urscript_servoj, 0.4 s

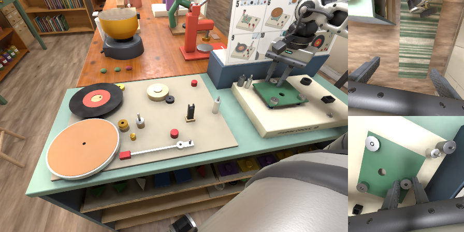R joints 91 99 -89 93 -90 92 -110, 309 -568 78, 0 0 -100, 97 25 0, 29. L joints 128 85 -98 125 111 -113 103, 291 350 210, 0 0 -100, -87 50 0, 110. Torso joints 323. Base. Head -32 48. Camera 107 -42 395, 57 -35 -74, -53 -85 0
servoj([1.5847, 1.7246, -1.5504, 1.6255, -1.5701, 1.6055, -1.9212]) # right
rq_move(189) # right
servoj([2.2346, 1.4901, -1.7050, 2.1776, 1.9318, -1.9653, 1.8030]) # left
rq_move(0) # left
set_torso([0.323])
set_base([0.000, 0.000, 0.0000])
set_head([-0.5580, 0.8360])

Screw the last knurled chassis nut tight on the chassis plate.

servoj([1.6408, 1.7248, -1.5997, 1.6263, -1.5789, 1.6124, -2.7618]) # right
servoj([2.2069, 1.4914, -1.6779, 2.1785, 1.9297, -1.9661, 1.8032]) # left
set_base([0.000, 0.000, 0.0002])
set_head([-0.5551, 0.8363])
